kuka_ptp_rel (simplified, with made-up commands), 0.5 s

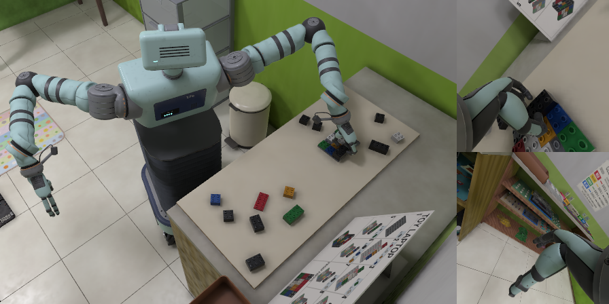R joints -56 50 66 134 107 -63 11, 263 -498 823, 0 0 -100, 100 0 0, 81, tips 13 -10 103, 18 89 104, 3 90 105. L joints 117 120 -109 119 -125 58 -144, 491 472 858, 0 0 -100, -96 -30 0, 19, tips 14 -17 91, 14 -61 91, 5 -37 57. Torso joints 111. Base. Camera 1049 -216 1892, -55 24 -80, 41 91 0

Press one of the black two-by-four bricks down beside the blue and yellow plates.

L: PTP_REL {A1 0.13, A2 -0.06, A3 0.95, A4 -0.18, A5 0.64, A6 1.61, A7 -1.41}
L: GRIP(8.7)
L: SET_thumb({thumb_x 1.0, thumb_y -3.0, thumb_z 0.1})
L: SET_index({index_x 1.0, index_y 6.7, index_z 0.1})
